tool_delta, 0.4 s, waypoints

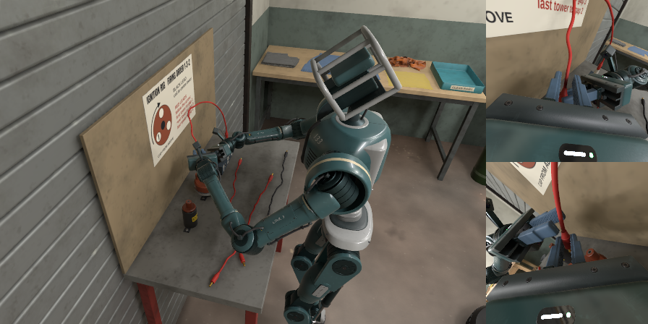R -158 849 1143, -73 10 -67, -54 51 67, 14. L -167 807 1150, -26 23 94, 96 0 27, 22. Base. Camera 1012, 1 60 80, 100 -2 0

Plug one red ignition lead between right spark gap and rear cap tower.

R502501501497498493486 L498502469500500500510 B500500500
